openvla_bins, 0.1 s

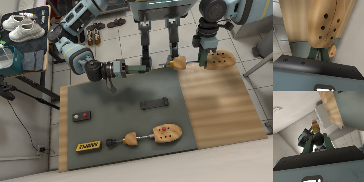R 28 -93 687, 100 -3 2, -2 11 99, 33. L 269 -122 666, 11 71 69, -1 70 -72, 15. Base. Camera 787, -10 -35 -93

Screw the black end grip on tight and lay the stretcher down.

133 126 127 118 133 126 53 128 128 128 128 128 128 0 128 128 128
